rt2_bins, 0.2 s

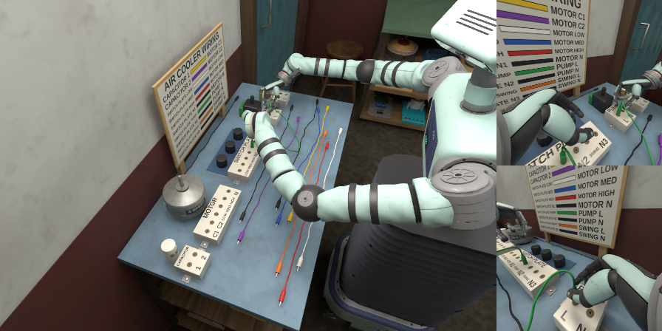R 646 -270 839, -19 69 -70, 96 27 0, 3, tips 14 30 104, 13 53 105, 6 37 53. L 635 -95 901, -21 -69 -69, -96 29 0, 12, tips 13 -22 104, 13 -57 105, 5 -37 63. Base. Camera 362 707 1581, 25 -63 -74, -94 -35 -2

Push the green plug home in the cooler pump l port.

0 128 128 128 128 128 128 232 127 126 129 127 129 128 128 128 130 128 128 128 128 128 128 216 128 128 128 128 128 128 128 128 128 128 128 128
